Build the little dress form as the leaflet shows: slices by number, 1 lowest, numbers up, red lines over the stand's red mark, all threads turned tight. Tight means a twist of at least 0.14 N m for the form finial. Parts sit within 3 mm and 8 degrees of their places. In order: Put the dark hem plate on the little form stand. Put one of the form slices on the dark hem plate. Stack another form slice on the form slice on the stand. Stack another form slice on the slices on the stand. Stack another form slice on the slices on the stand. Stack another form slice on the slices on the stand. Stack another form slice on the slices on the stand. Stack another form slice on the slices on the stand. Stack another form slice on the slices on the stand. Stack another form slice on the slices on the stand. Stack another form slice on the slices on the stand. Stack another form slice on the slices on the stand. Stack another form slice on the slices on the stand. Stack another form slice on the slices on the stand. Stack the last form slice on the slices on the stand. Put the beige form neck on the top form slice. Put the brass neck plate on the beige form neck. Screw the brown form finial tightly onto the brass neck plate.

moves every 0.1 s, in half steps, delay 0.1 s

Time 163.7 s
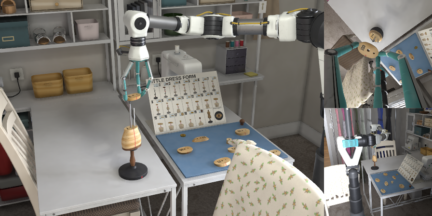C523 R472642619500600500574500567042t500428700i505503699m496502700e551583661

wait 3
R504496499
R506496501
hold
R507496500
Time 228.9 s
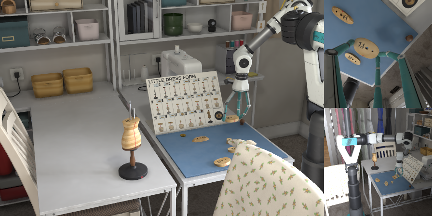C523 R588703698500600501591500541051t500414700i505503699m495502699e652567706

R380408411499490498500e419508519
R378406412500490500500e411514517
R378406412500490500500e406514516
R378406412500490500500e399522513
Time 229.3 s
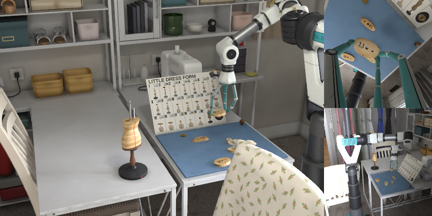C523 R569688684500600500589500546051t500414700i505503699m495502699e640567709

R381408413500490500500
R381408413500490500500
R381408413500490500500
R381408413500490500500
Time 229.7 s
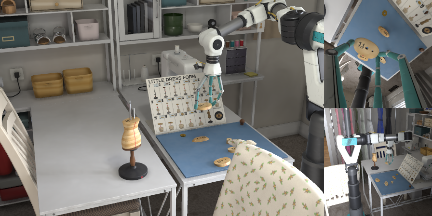C523 R549674671500600500586500551051t500414700i505503699m495502699e623570711

R380408411500490500500
R380408411500490500500
R380408411500490500500
R377414410500490500500
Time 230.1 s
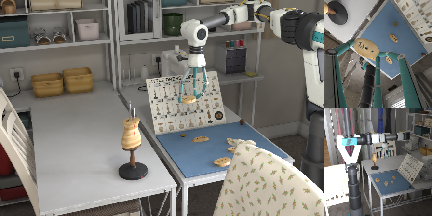C523 R530660657501600500583499555051t500414700i505503699m495502699e601573708

R376422409501490502500
R372434406501490502500e358508432
R370446403501490502500e362502423
R366458401501490502500e366498411
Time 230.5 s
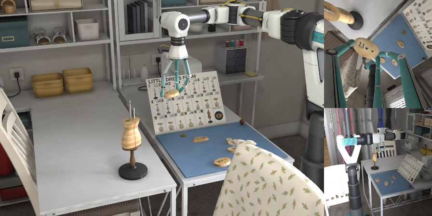C523 R509647643501600500580499560051t500414700i505503699m495502699e577576700

R366470401501488502500e371496400
R374482405499490503500e387498399
R387490414499490503500e404498403
R411496434
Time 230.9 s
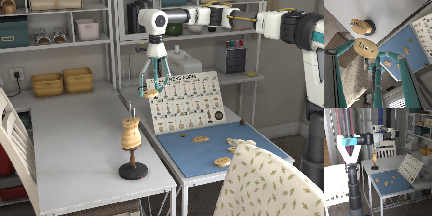C523 R487642628501600500576499565051t500414700i505503699m495502699e555575684

R438498452
R465498472499498503500
hold
hold
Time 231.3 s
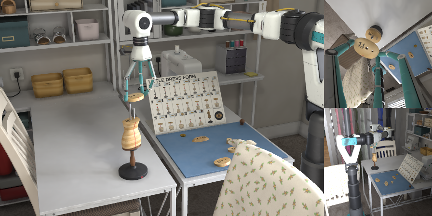C523 R475642619501600500575499567051t500414700i505503699m495502699e545575672

hold
hold
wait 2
R506496498
R507496500
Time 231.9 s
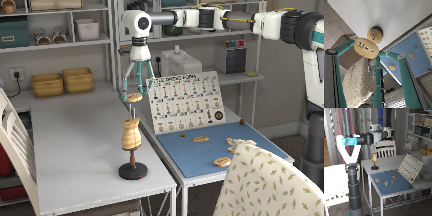C523 R474642618500600500574500567051t500414700i505503699m495502699e545575672

hold
hold
hold
hold
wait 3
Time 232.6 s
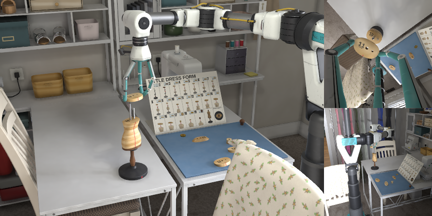C523 R474642618500600500574500567051t500414700i505503699m495502699e545575672

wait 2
R494500509500498500500t500508502i490494496m510495496
R485502521t500509501i489493495m511494495
R477508531500496500500t500509502i488493495
R476512532501496502500
R484516523
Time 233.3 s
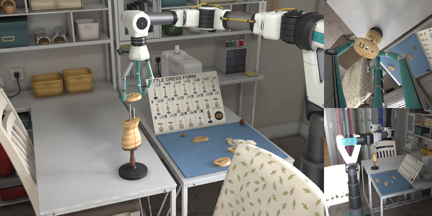C523 R472643621500600500574500568051t500415700i504503699m495502699e545575672

R493518512
R499518503
R503516501
R503514501
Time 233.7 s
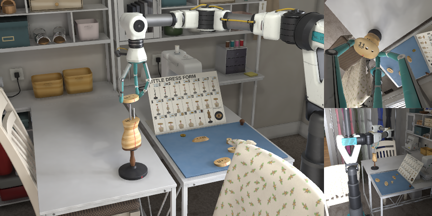C523 R470646624500600500573500569051t500415700i504503699m495502699e545576672

R503514498
R503514498
R503514498
hold
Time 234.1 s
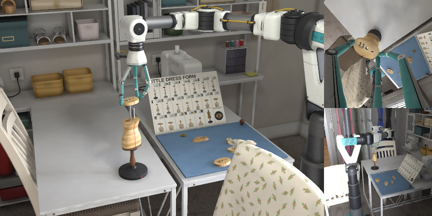C523 R470649624500600500573500569051t500415700i504503699m495502699e545577672

hold
hold
R503500498
hold
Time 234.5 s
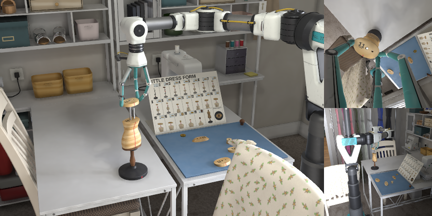C523 R470650624500600500573500569051t500415700i504503699m495502699e545578672

hold
hold
hold
R503496501
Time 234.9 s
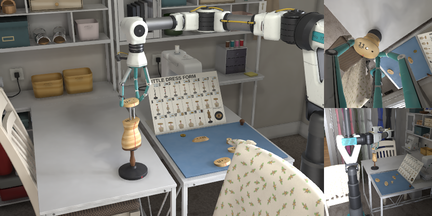C523 R470650624499600500573500569051t500415700i504503699m495502699e545578672

R503494501
hold
R504494499
hold
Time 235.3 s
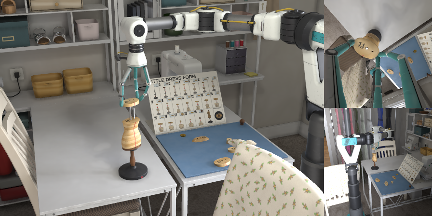C523 R470650624500600500573500569051t500415700i504503699m495502699e545578672

hold
hold
R502496499499500498500
hold
hold
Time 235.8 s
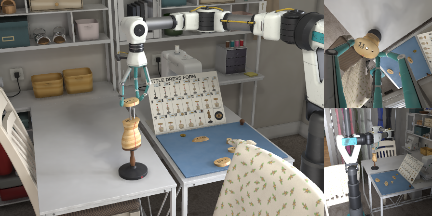C523 R470649624500600500573500569051t500415700i504503699m495502699e545578672

hold
hold
hold
R505498497501500502500
hold
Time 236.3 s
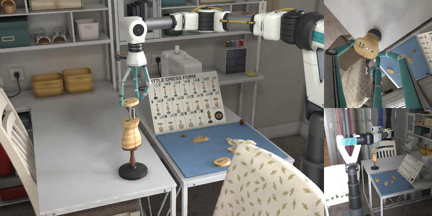C523 R470649624501600500573500569051t500415700i504503699m495502699e545578672

R506500498
R504502499
hold
hold
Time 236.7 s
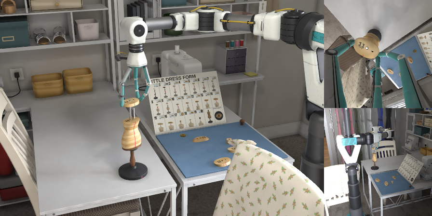C523 R470650624500600500573500569051t500415700i504503699m495502699e545578672

R503498498
R503498498
hold
hold
R503514498
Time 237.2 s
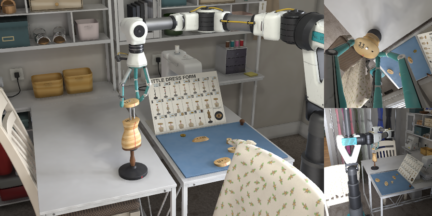C523 R470650624500600500573500569051t500415700i504503699m495502699e545578672

R503530498
R503542498
R503546498
R503558498
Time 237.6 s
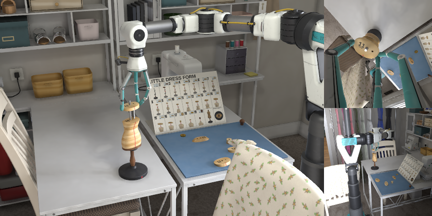C523 R470655624500600500573500569051t500415700i504503699m495502699e545579672

R503566498
R504562499
R503548501
R504526499
